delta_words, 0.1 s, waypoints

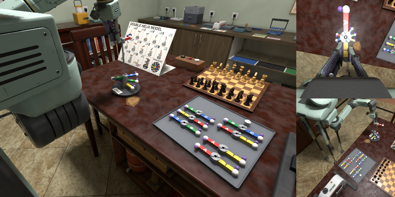R -140 179 732, 13 97 21, 86 0 -51, 13. Base. Camera 461, 0 56 83, 100 -1 0

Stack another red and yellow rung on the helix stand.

R down 60 ccw 1 close 13 B500500500
